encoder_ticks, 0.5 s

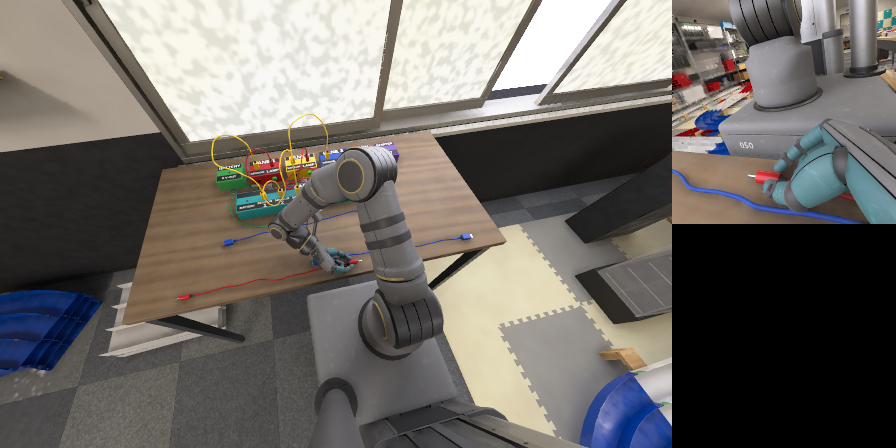R joints -3 49 37 113 -27 98 -96, 245 51 12, -1 -85 -53, -100 1 0, 3, tips 13 28 103, 13 51 105, 5 36 61. Torso joints 468. Base. Camera 7 144 625, 52 -11 -85, -21 -98 0
2012,2605,2465,3332,1744,3161,959,3,13,28,103,13,51,105,5,36,61,468,0,0,2048

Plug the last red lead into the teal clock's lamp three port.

2015,2609,2460,3336,1736,3151,957,0,13,30,104,13,48,105,5,36,62,468,0,0,2048
